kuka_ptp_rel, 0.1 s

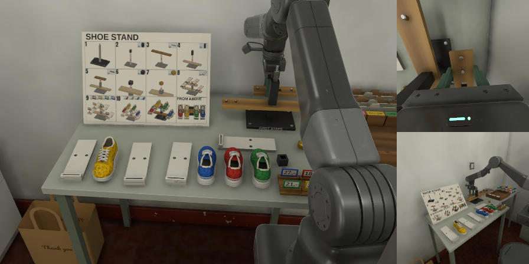R joints -9 68 43 0 68 -80, 767 46 75, 1 0 -100, 100 -1 1, 49. Torso joints 453. Base. Camera -324 223 687, 80 5 -60, 6 -100 0

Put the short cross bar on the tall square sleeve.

PTP_REL {A1 -0.32, A2 -1.79, A3 -0.03, A4 0.00, A5 1.83, A6 0.33}
GRIP(37.8)
